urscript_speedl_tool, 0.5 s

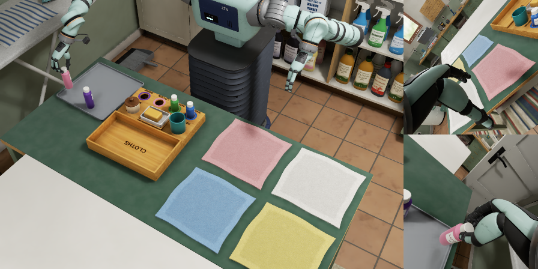R -578 1192 1441, 0 100 -1, -72 0 -69, 15, tips 13 25 104, 18 52 105, 3 52 105. L 313 1097 1245, 0 100 0, 53 0 85, 81, tips 13 10 103, 18 -89 104, 3 -89 105. Base. Camera 1333, -1 74 67, 100 2 0

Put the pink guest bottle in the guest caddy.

speedl(in_tool([0.078, -0.174, -0.044, 0.01, 0.00, -0.13]), a=5) # right
rq_move(253) # right
set_thumb([0.000, 0.000, 0.000]) # right
set_index([0.000, 0.000, 0.000]) # right
set_middle([0.000, 0.000, 0.000]) # right
speedl(in_tool([0.000, 0.000, 0.000, 0.00, 0.00, 0.00]), a=5) # left
rq_move(0) # left
set_thumb([0.000, 0.000, 0.000]) # left
set_index([0.000, 0.000, 0.000]) # left
set_middle([0.000, 0.000, 0.000]) # left
set_base([0.000, 0.000, 0.000])
